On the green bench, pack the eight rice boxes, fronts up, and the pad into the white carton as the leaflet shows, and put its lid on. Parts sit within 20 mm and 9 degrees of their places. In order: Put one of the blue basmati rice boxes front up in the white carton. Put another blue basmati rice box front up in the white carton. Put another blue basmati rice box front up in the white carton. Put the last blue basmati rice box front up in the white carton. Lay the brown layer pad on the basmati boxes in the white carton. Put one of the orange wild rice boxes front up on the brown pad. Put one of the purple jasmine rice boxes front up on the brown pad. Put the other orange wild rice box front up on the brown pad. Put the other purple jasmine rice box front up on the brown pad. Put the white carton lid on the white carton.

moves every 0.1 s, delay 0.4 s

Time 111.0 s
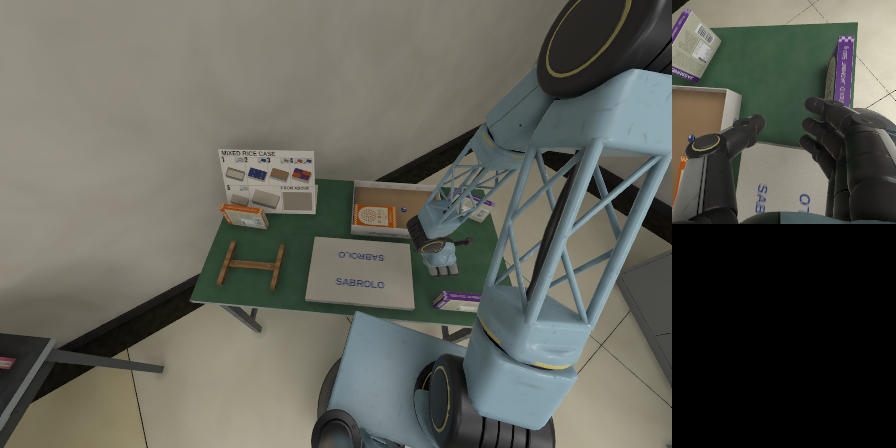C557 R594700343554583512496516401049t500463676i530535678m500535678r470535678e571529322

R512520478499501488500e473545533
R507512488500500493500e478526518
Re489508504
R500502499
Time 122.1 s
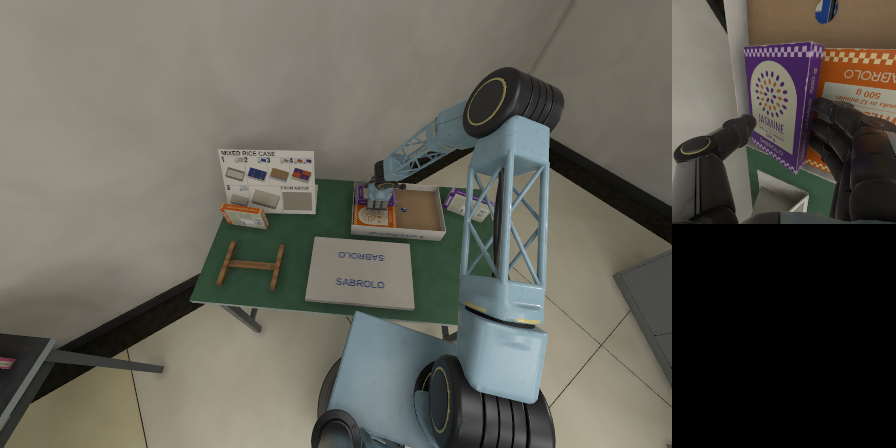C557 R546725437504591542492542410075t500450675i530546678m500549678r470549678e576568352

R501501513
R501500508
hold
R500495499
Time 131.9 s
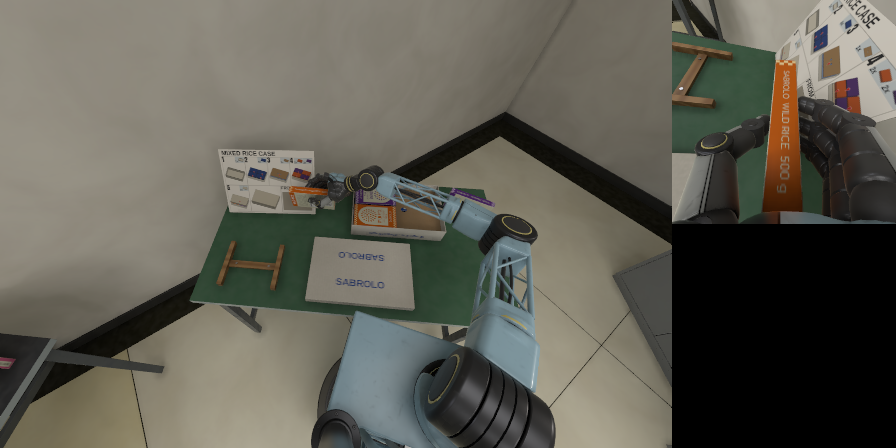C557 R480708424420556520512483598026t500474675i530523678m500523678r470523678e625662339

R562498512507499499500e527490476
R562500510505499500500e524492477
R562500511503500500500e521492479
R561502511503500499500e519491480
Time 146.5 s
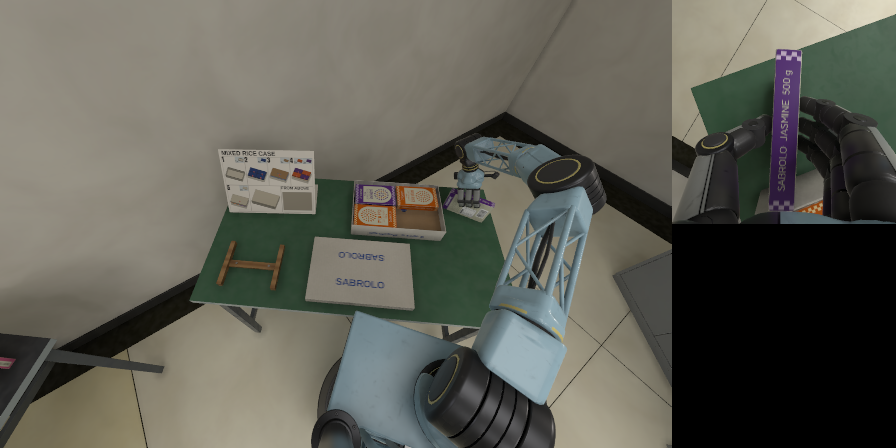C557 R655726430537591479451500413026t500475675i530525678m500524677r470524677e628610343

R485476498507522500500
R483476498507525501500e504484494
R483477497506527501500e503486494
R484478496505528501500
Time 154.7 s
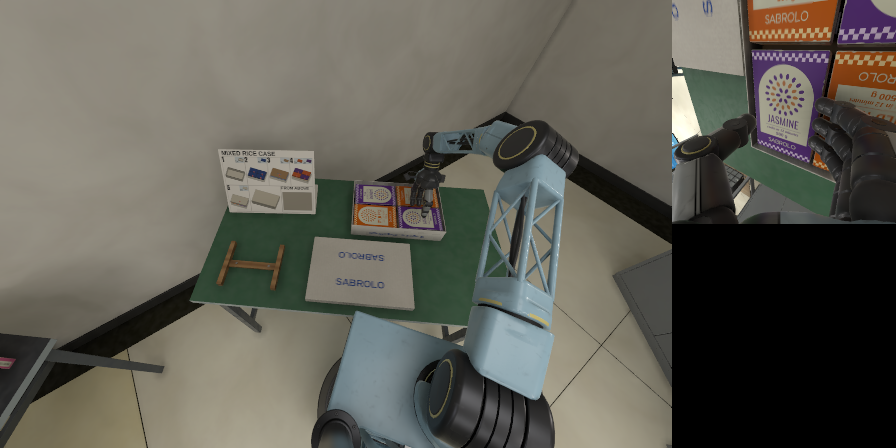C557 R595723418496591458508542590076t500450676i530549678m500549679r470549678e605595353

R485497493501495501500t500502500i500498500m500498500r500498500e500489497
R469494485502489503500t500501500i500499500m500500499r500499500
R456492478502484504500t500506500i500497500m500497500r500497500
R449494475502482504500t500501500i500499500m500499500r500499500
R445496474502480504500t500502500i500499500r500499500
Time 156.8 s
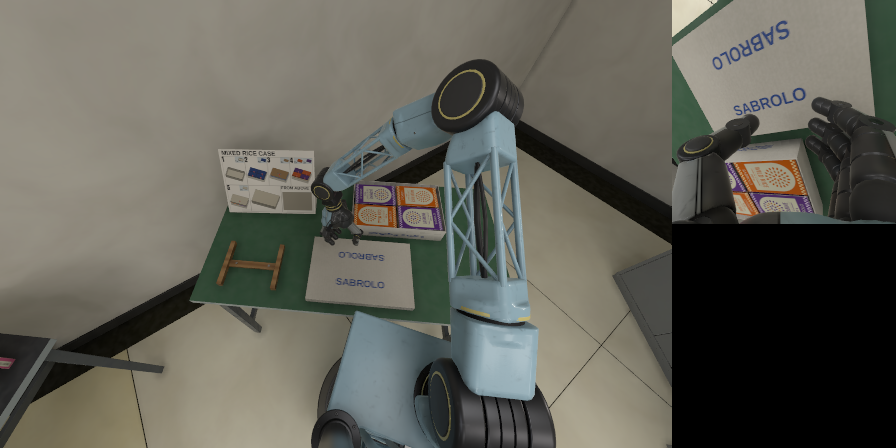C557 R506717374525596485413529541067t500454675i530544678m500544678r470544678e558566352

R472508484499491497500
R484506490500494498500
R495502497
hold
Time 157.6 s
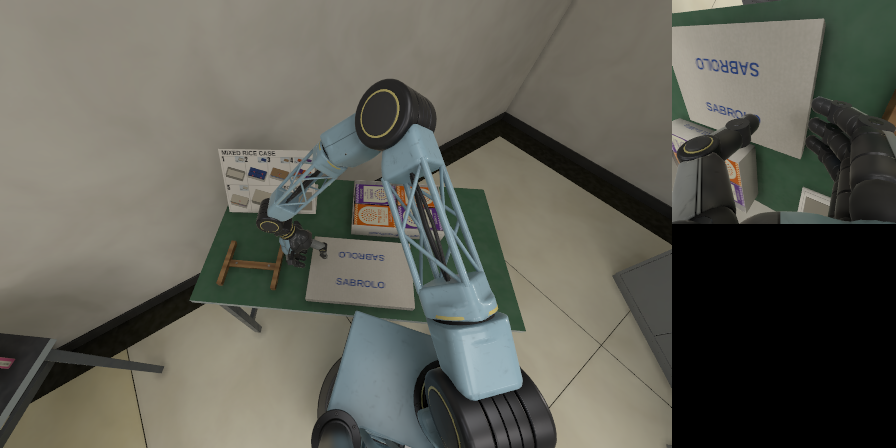C557 R477721358538592497408538509067t500454675i530544678m500544678r470544678e526572351

R501528501
R500534501
R499530500
R500525499500500501500
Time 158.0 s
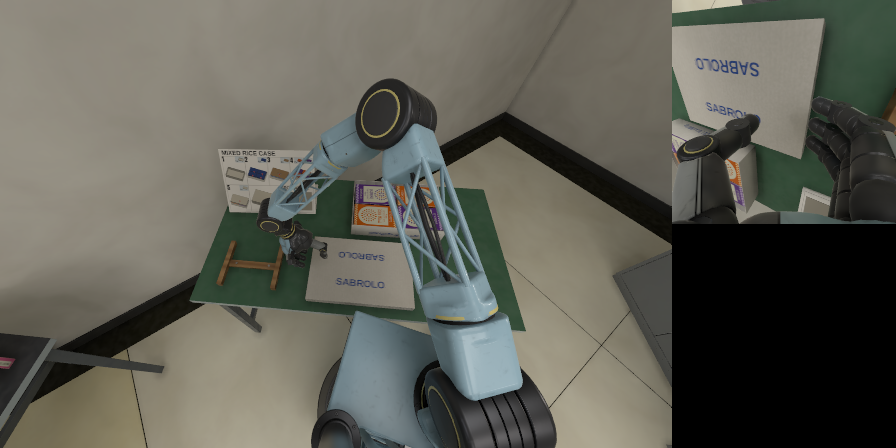C557 R477721359538593497408538509067t500454675i530544678m500544678r470544678e526572351

R501522500
R501517500
R501512499
R505506499
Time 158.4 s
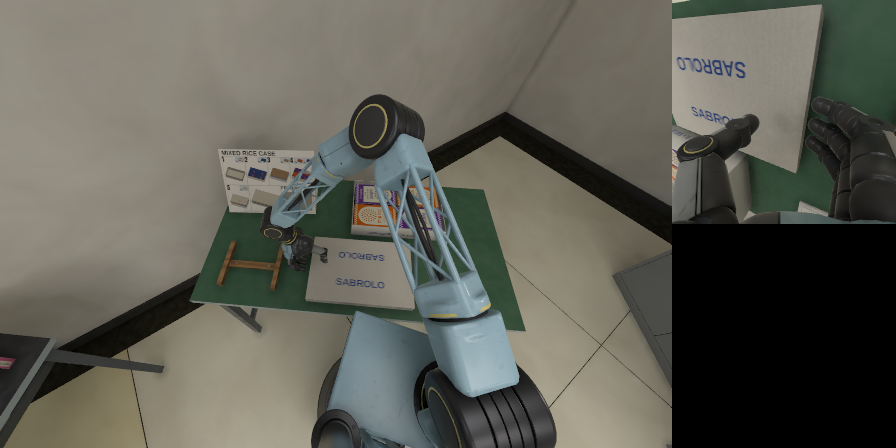C557 R477733359538592496408538509067t500454675i530544678m500544678r470544678e523582355

R510502499e508497501
R514500499e512495502
R518500498
R527501498
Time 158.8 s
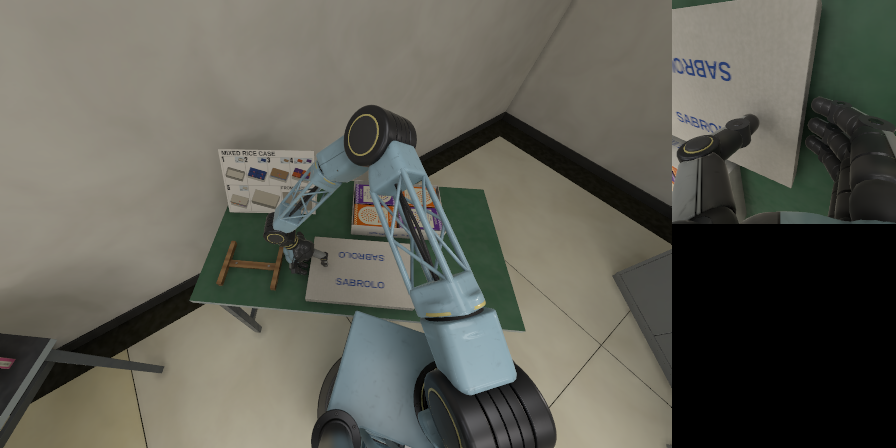C557 R477741359538593496408538509067t500454675i530544678m500544678r470544678e521587356

R536501496
R541501496
R542500496e526487500
R541501496e527488500
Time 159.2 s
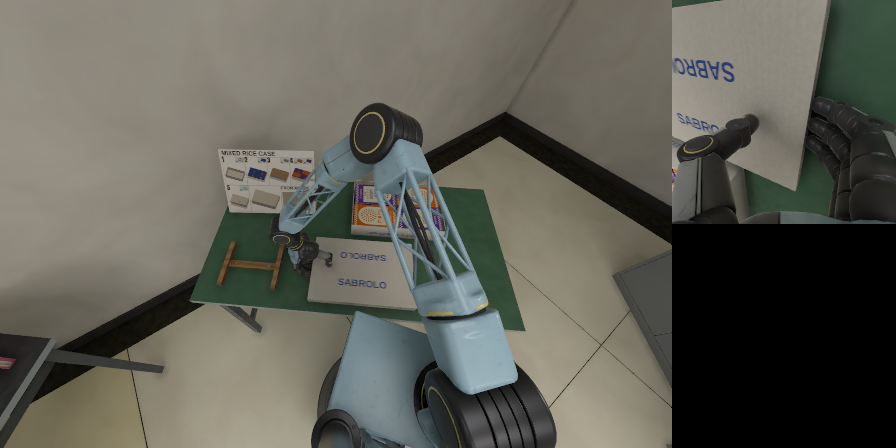C557 R482741358537593496408538509067t500454675i530544678m500544678r470544678e525586357

R541501496e524487499
R541500497e522487498
R541501496e523487498
R540501496e524490498
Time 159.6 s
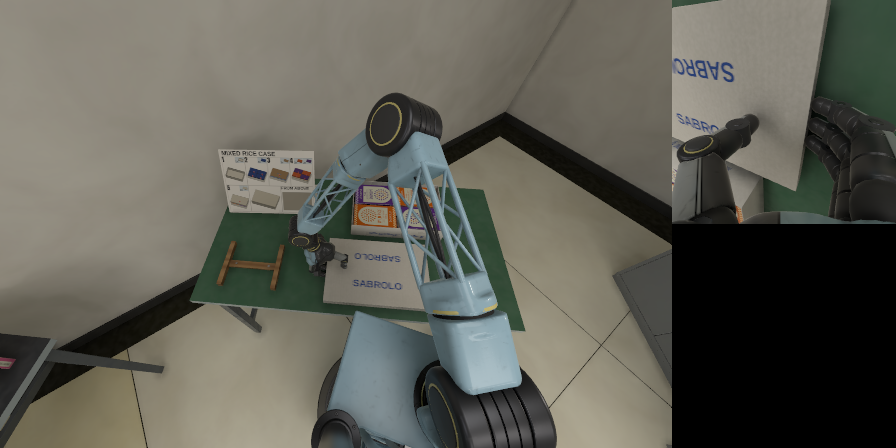C557 R499741357537593497408537509067t500454675i530544678m500544678r470544678e534580357

R541500496e524489497
R540501496e523489497
R541501496e524491497
R541501496
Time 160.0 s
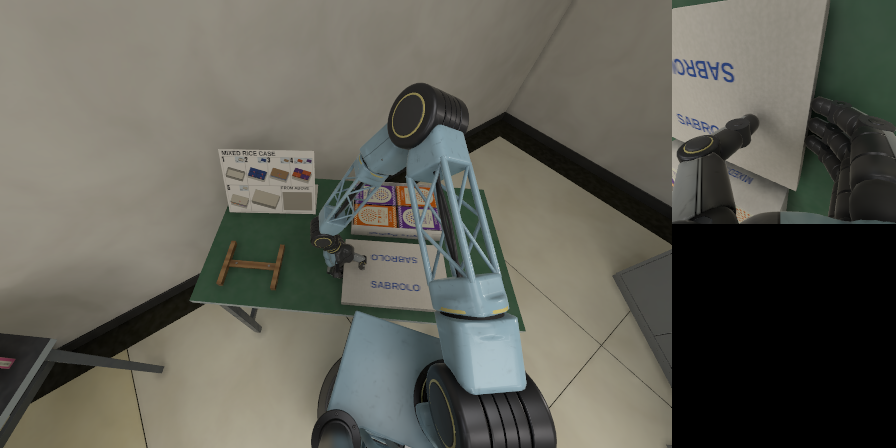C557 R516741355537593497408537509067t500454675i530544678m500544678r470544678e544576356

R541501496
R540501496
R540501496
R540501497e525492494
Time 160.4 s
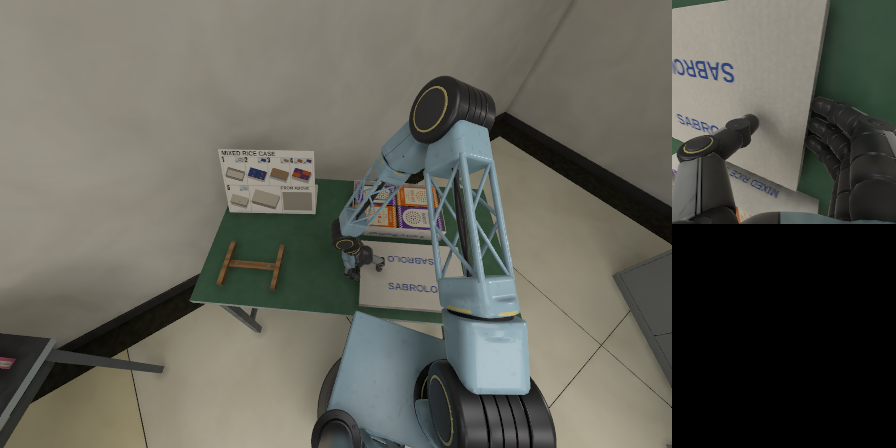C557 R534741353537593497408537509067t500454675i530544678m500544678r470544678e554573356

R541500496
R541500496
R541501496
R540502496
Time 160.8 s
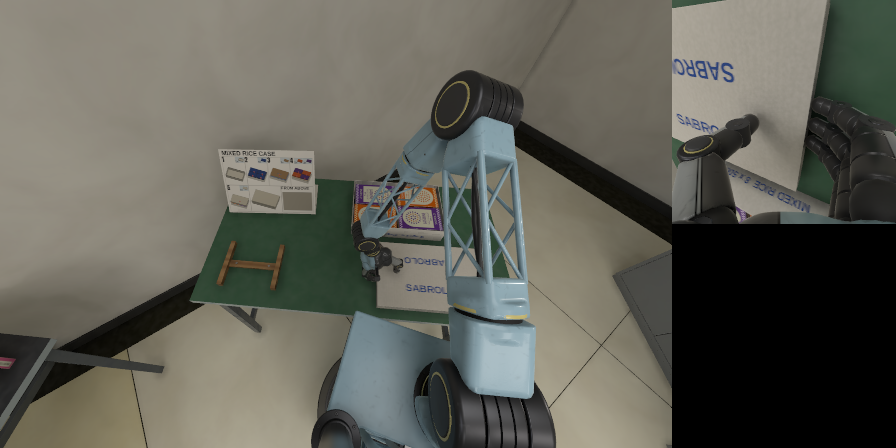C557 R551741352537593497408537509067t500454675i530544678m500544678r470544678e563569354

R541501496e526494492
R540500496
R539501496
R534501497500500500500
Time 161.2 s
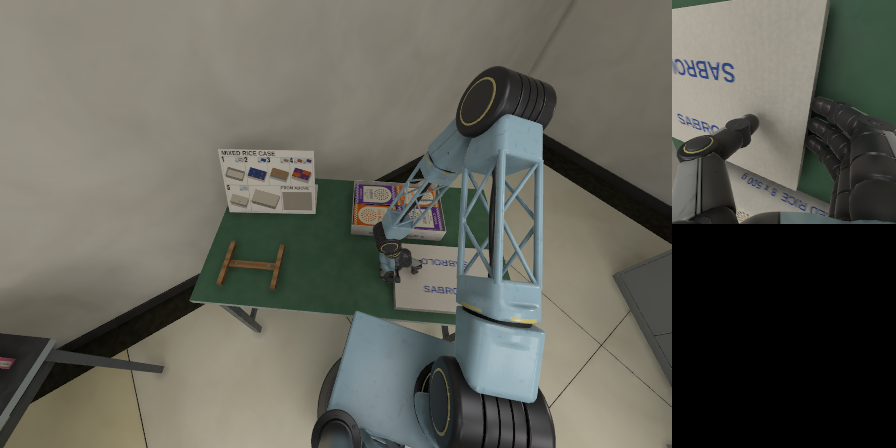C557 R566741350537593496408538509067t500454675i530544678m500544678r470544678e574567352

R528501498
R520501498
R513501498
R507501499
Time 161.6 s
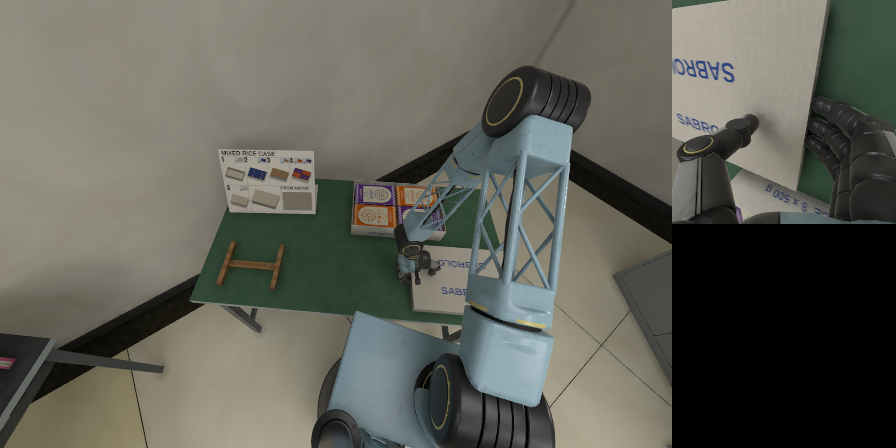C557 R585741348537593496408538509067t500454675i530544678m500544678r470544678e584565349

R504500500
R500496500
R496491500
R495486500
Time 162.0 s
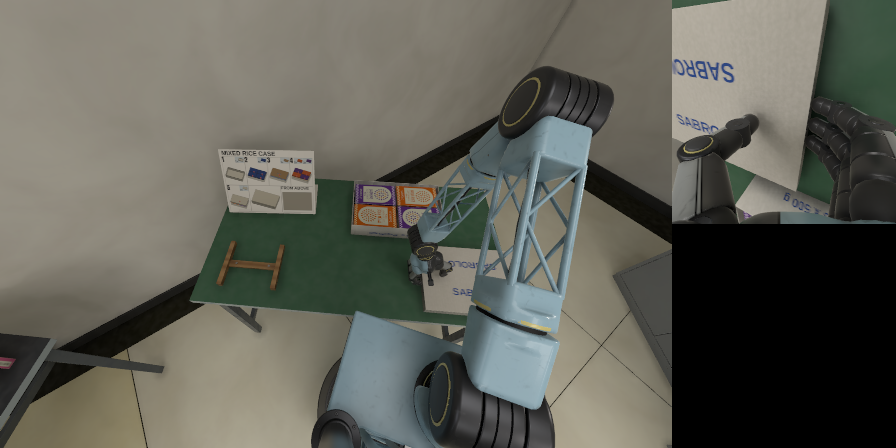C557 R595741347537593496408537509067t500454675i530544678m500544678r470544678e590565346

R497482501
R500480500
R503481500e501478485
R503489499
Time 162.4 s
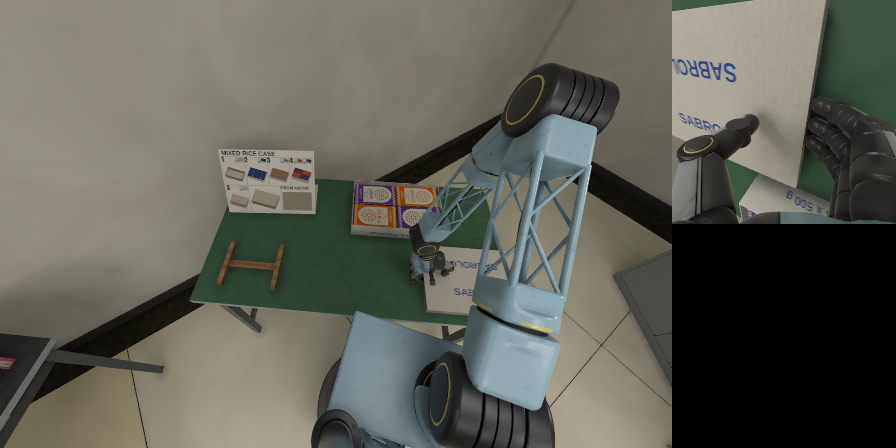C557 R595739347537593496408537509067t500454675i530544678m500544678r470544678e589562345

hold
hold
hold
hold
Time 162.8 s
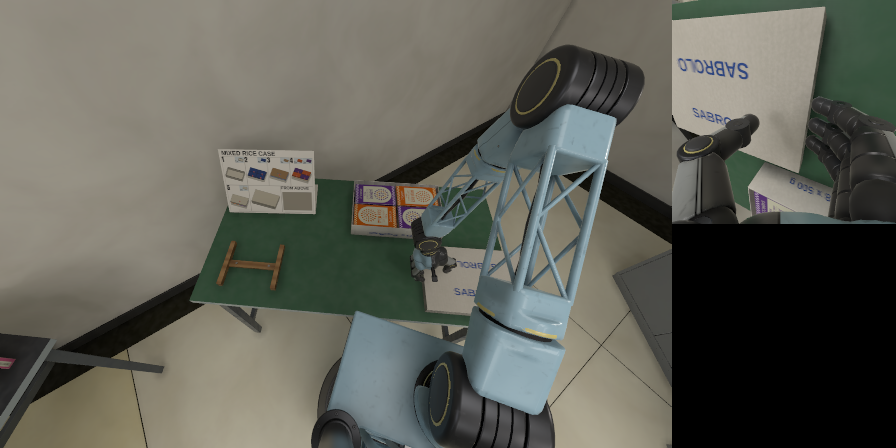C557 R595730347537593497408537509067t500454675i530544678m500544678r470544678e588554340

hold
hold
R501502500
hold
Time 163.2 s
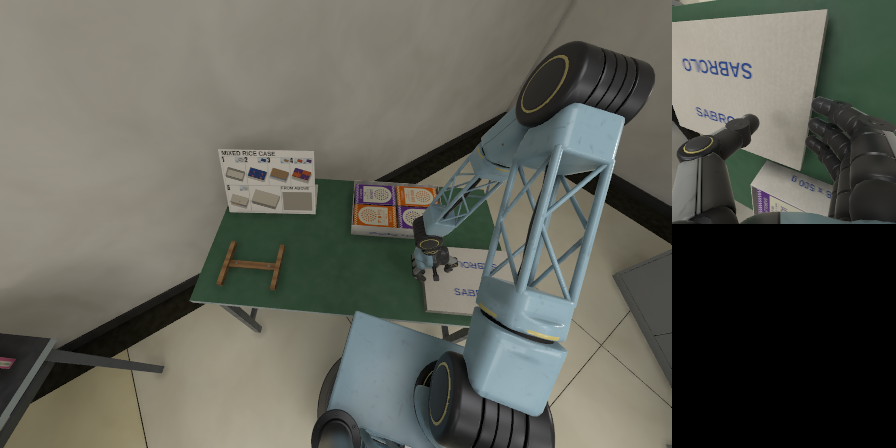C557 R595730347537593496408538509067t500454675i530544678m500544678r470544678e589553340

hold
hold
R515496499503507503500
R532493498505514505500
R546492496507520507500
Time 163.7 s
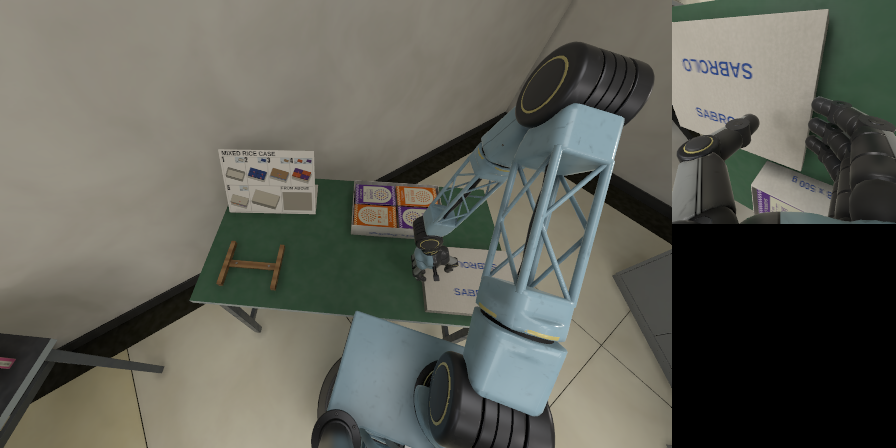C557 R595730347537593496408538509067t500454675i530544678m500544678r470544678e589554340

R549494496507523509500
R549494497507524510500
R547495496506523509500
R541496496505521508500
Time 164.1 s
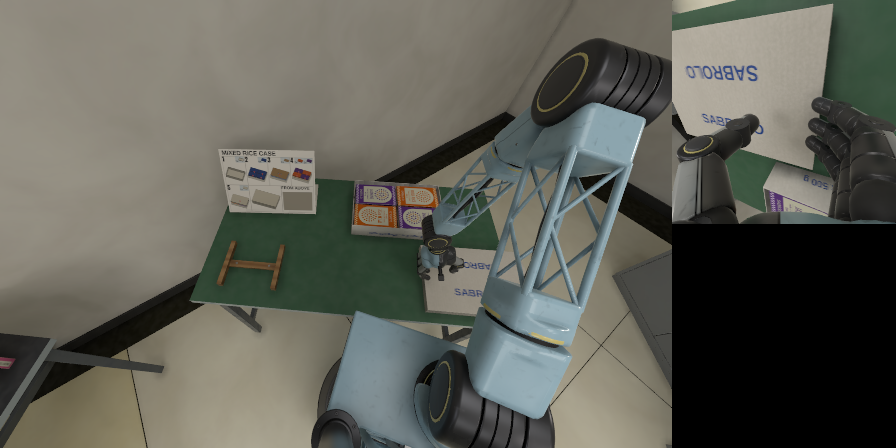C557 R602728347534594496408534519067t500454675i530544678m500544678r470544678e595551335

R534498497504518507500e538497468
R530498498503517507500e535500469
R530498498502518507500e535501468
R531498498502519508500e537504465
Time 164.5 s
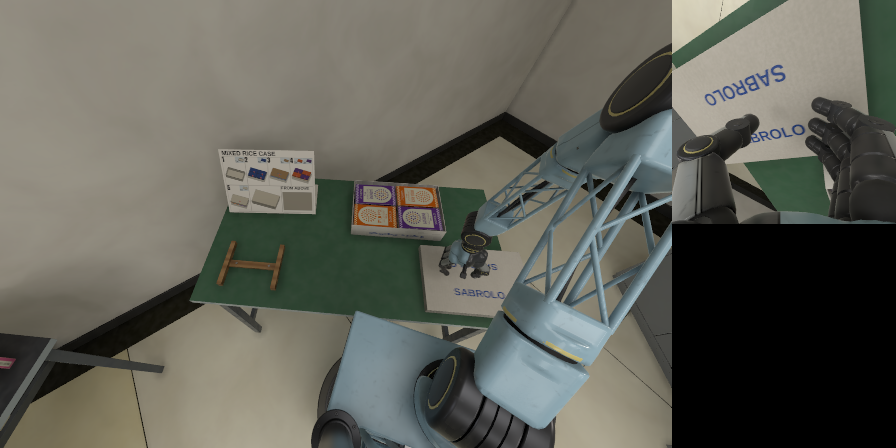C557 R622725345520598496417519552067t500454675i530544678m500544678r470544678e611546323

R532499497502521509500e537506463
R532499497502523510500e535508463
R531498497501525511500e533510465
R529498497499526512500
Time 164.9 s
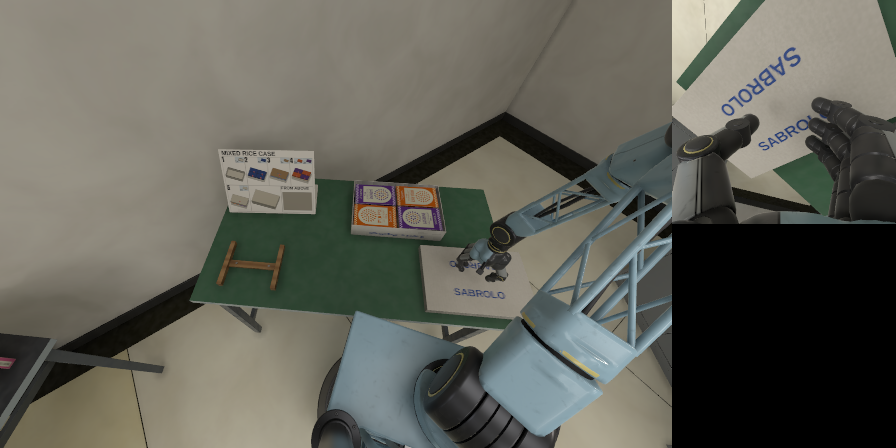C557 R635724344509600497433508574067t500454675i530544678m500544678r470544678e626546310

R527499498498526512500
R524500498498526512500
R520500498497526512500
R518500498495526512500
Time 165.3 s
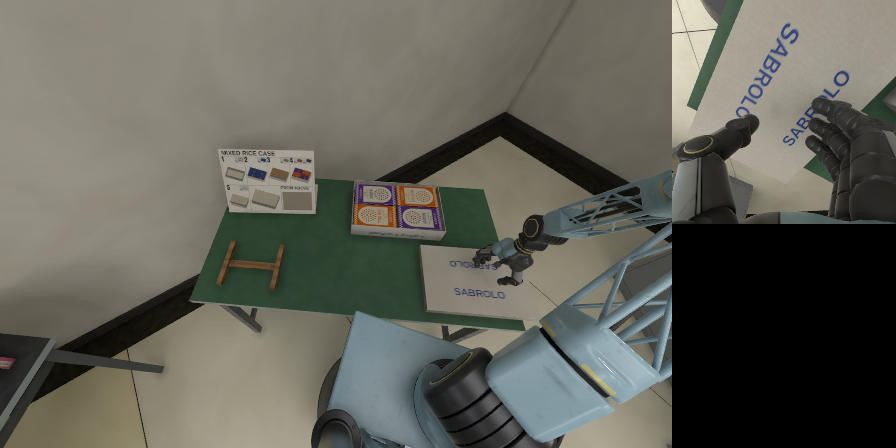C557 R648722342494600498461499592067t500454675i530544678m500544678r470544678e641550296

R517501498494525512500
R516501498493525512500
R515502498492525512500
R515502498491524512500r500501500
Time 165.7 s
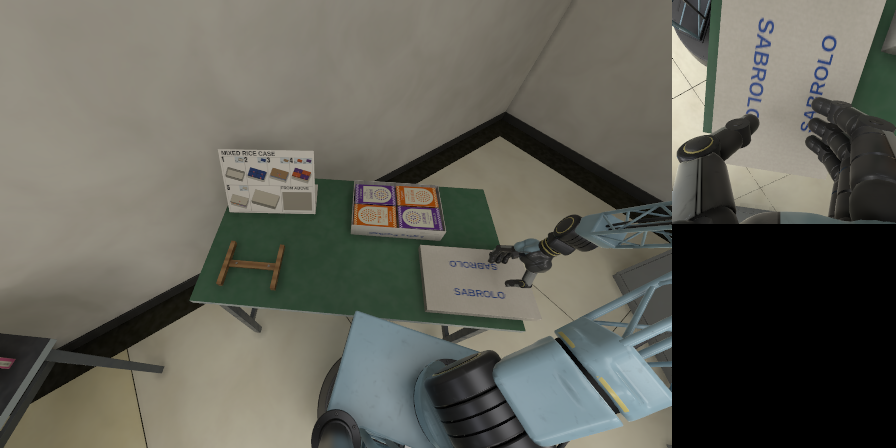C557 R657722341479598500494498600067t500454675i530544678m500544678r470544678e653558284

R514503499490523512500
R515503499489523512500
R516503498488523511500
R517503498487523511500
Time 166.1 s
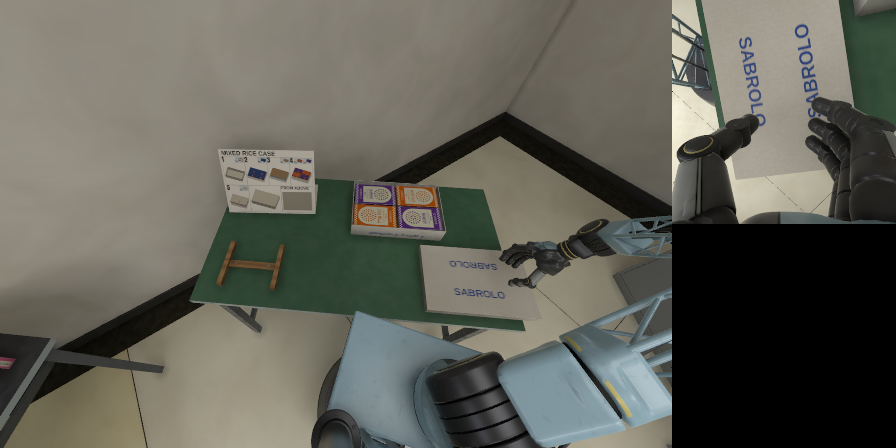C557 R665721341460592503535512593067t500454675i530544678m500544678r470544678e660565279

R518503498486522511500
R520505498484521511500
R521505498484521510500
R521505498483520510500
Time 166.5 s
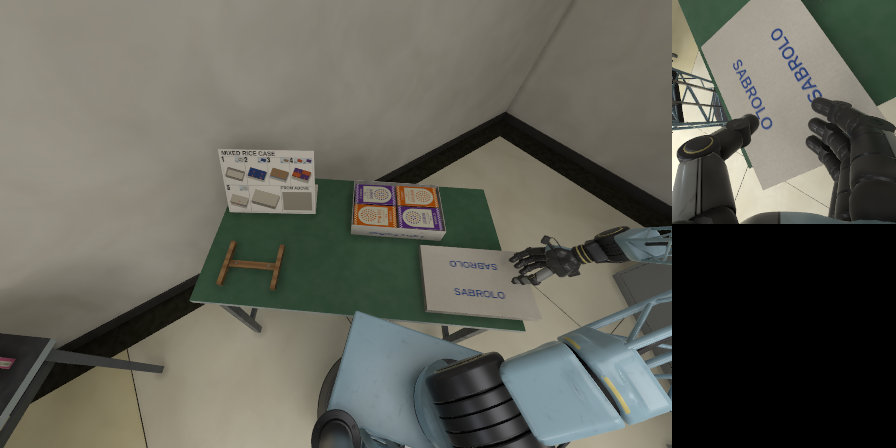C557 R671721340446584505560534572067t500454675i530544678m500544678r470545678e664574280

R521505498483519510500
R521506499484517509500
R520506498486514507500
R518506498488511506500
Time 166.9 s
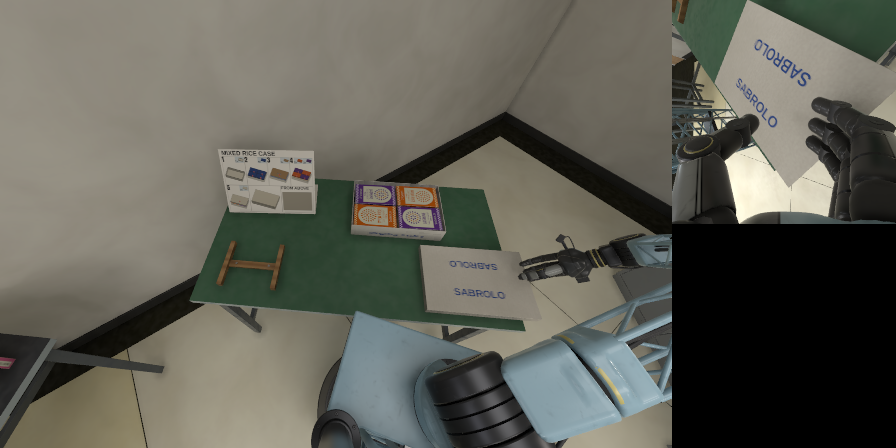C557 R679722339435576506571558540067t500454675i530544678m500544678r470545678e667585283

R515506499490509504500
R509505499494505502500
hold
hold
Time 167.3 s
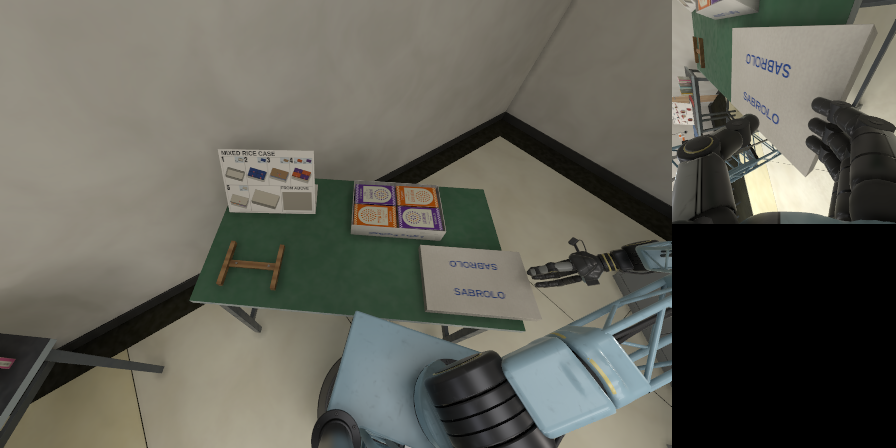C557 R688724338427568507569573506067t500454675i530544678m500544678r470545678e670597287

hold
R502510500
R504518500
R503526499
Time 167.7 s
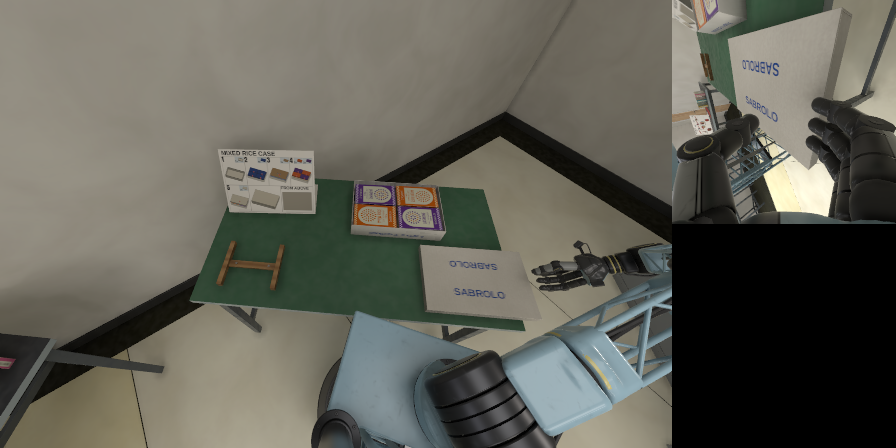C557 R692725338425566507565575493067t500454675i530544678m500544678r470545678e670604289

R502529499
R500531500e503525499
R500529500
R499525500
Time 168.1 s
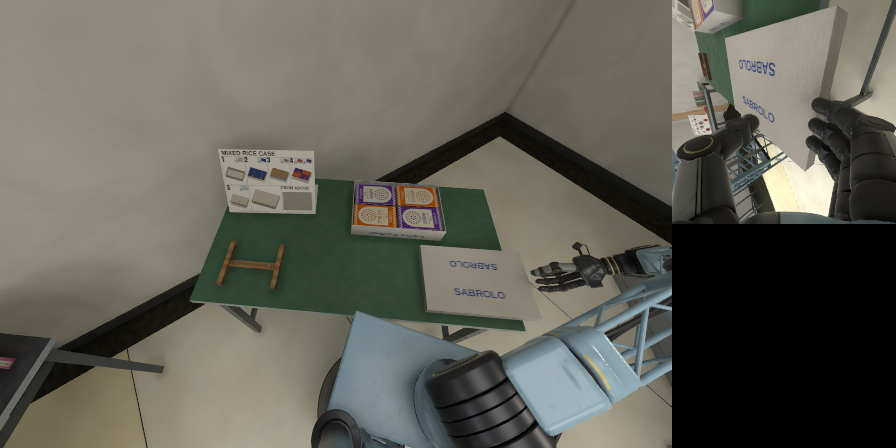C557 R693728338425566507566575494067t500454675i530544678m500544678r470545678e671607289

R497521500
R494515501
R492509500500500500500
R490503501500500501500
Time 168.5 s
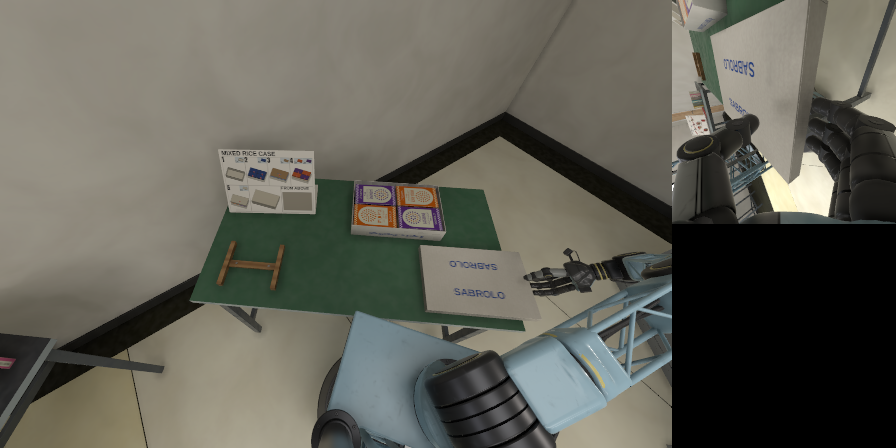C557 R694739338425566507565576494067t500454675i530544678m500544678r470545678e672619289

R488501501500500502500
R488500501500500502500
R490501501501500502500
R492501501501500502500
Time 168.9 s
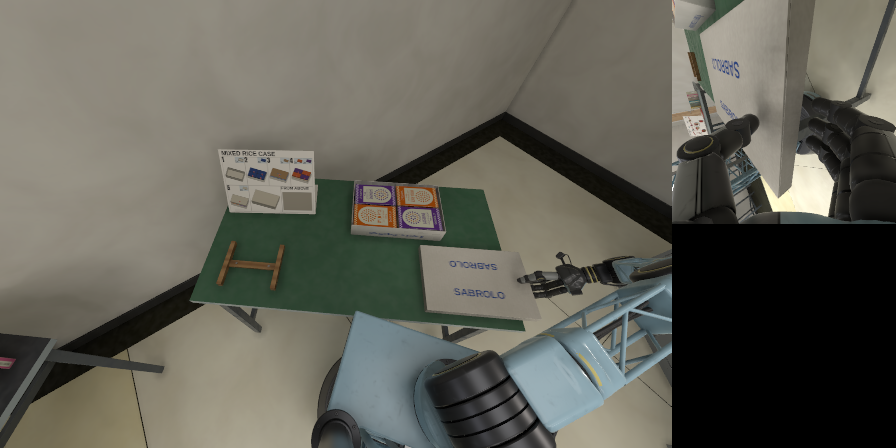C557 R691747338425565507565576494067t500454675i530544678m500544678r470545678e672624290

R492502500500500502500
R494501500
R495501500500500501500
hold
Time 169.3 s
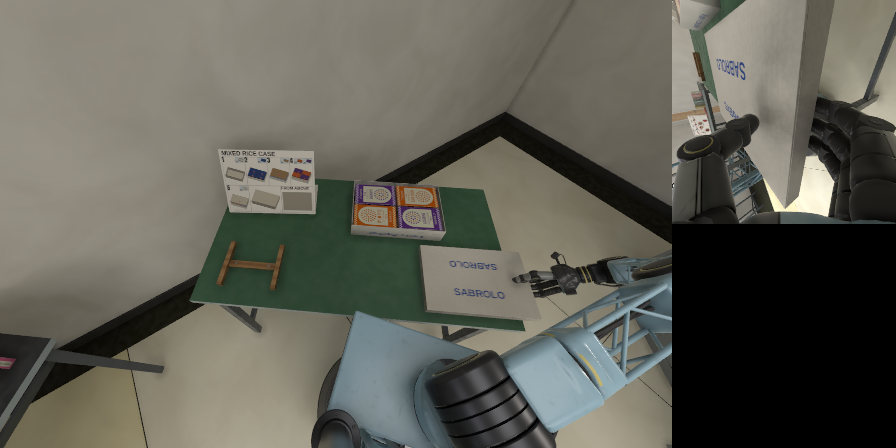C557 R687747338423564507563577494067t500454675i530544678m500544678r470545678e672622290

hold
hold
hold
R500494501
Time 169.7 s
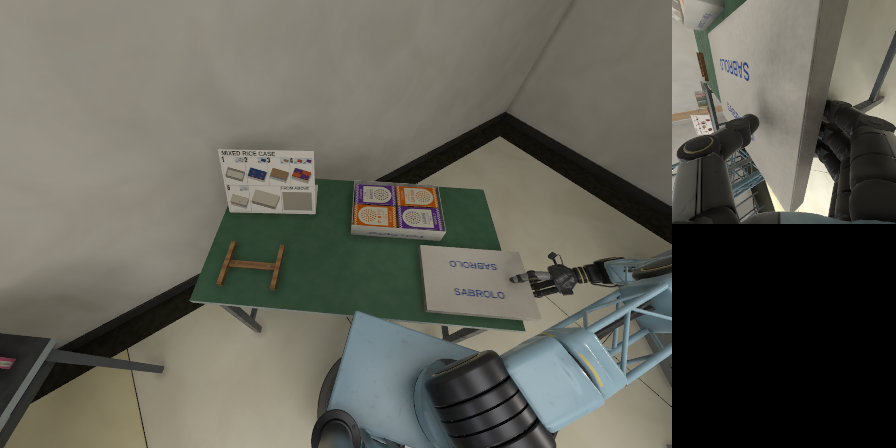C557 R684747339422562507562579495067t500454675i530544678m500544678r470545678e672622290

R501486501
R501479500
R499475500
R497469501
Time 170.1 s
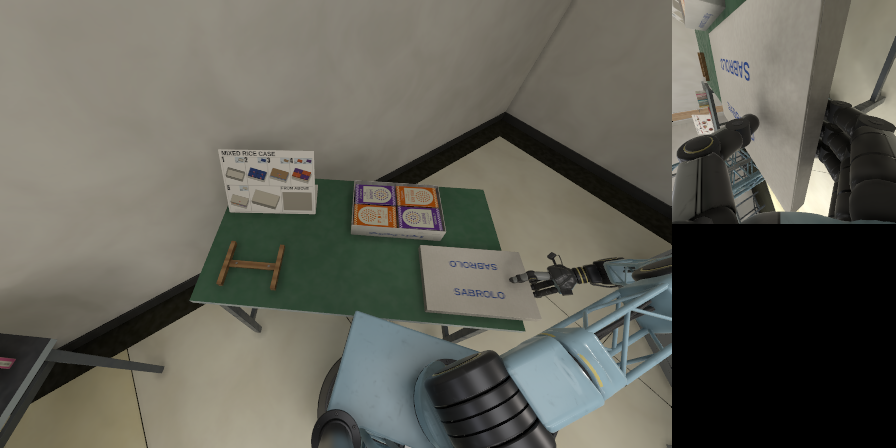C557 R684747338421561507561579495067t500454675i530544678m500544678r470545678e672622290

R495463501
R492457501
R489454501
R484452501500500500500
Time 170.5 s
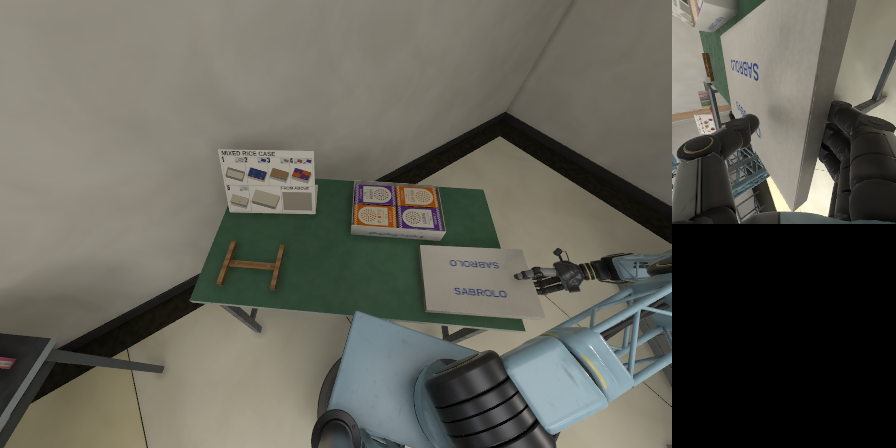C557 R684737339422562507561579494067t500454675i530544678m500544678r470545678e671614289

R481451501500500499500
R478451502500500498500e483445493
R476453503499499498500e480448493
R476457502499499498500
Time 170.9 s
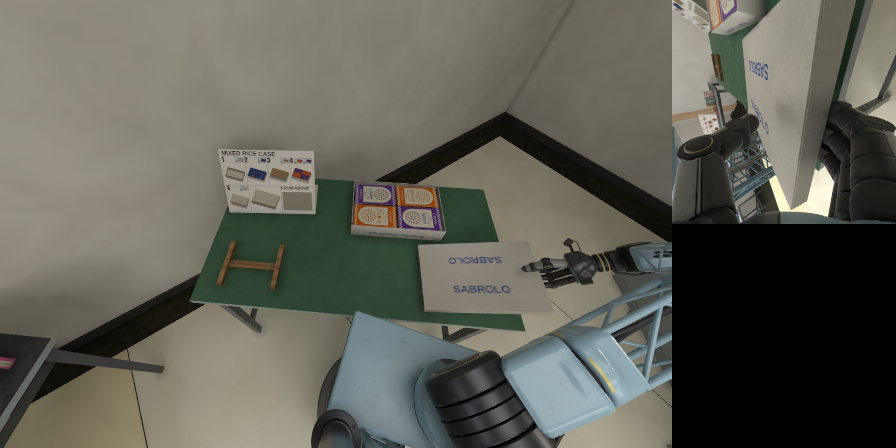C557 R680719339422562507562578494067t500454675i530544678m500544678r470545678e669597288

R476461503
R478466502500500499500
R481472502500500499500
R485479501500500499500
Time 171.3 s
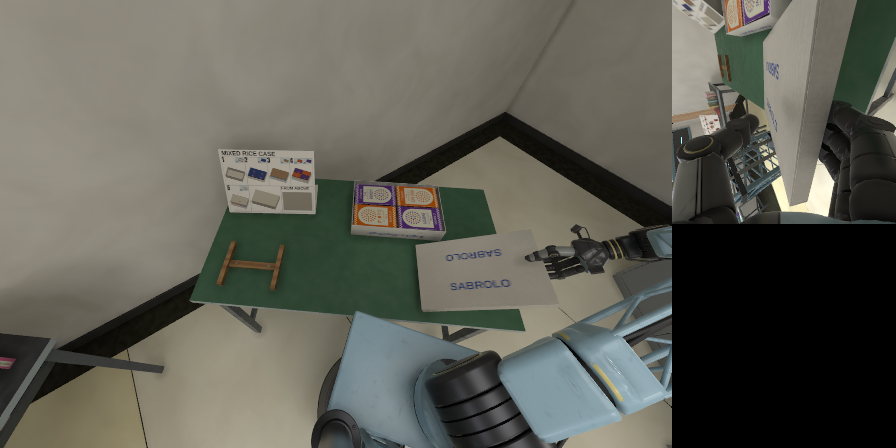C557 R672700340424564507564576494067t500454675i530544678m500544678r470545678e662574285

R489486501
R494493500
R498499500
hold
